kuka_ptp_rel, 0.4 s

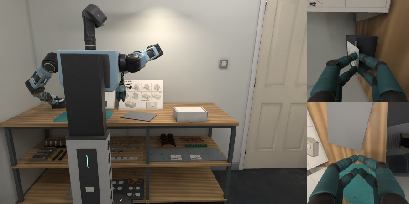R joints 112 36 -128 129 74 -60 -77, 383 -117 161, 21 1 -98, -97 15 -20, 0, tips 19 -7 130, 19 6 131, -19 7 131, -19 -6 131. L joints 31 48 -38 46 -35 9 94, 655 527 79, 91 6 -41, -41 -3 -91, 0, tips 18 5 130, 19 -8 131, -19 -8 131, -19 5 131. Torso joints 792. Base. Camera -1090 -325 514, 97 -3 -25, -3 -100 1

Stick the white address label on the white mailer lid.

R: PTP_REL {A1 0.09, A2 0.28, A3 -0.13, A4 0.02, A5 -0.04, A6 0.05, A7 -0.25}
R: GRIP(0.1)
L: PTP_REL {A1 -1.22, A2 13.43, A3 -9.69, A4 17.65, A5 3.84, A6 -8.70, A7 9.59}
